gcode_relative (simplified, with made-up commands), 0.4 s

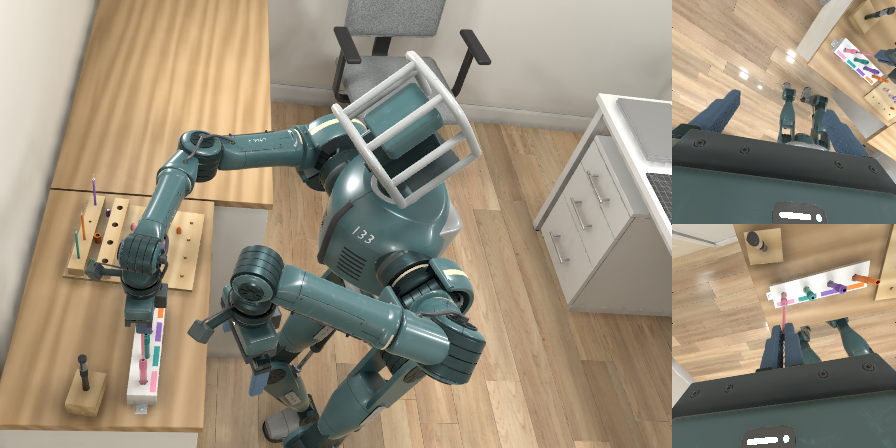R 534 20 249, -1 0 -100, -36 -93 0, 4. L 440 254 451, 0 0 -100, 0 -100 0, 110. Base. Camera 734 791 1428, -41 -55 -72, -89 42 19

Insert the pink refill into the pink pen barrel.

T1 G91 G1 X-0.1 Y0.1 Z-7.8 A0.0 B0.0 C0.0 S0.4
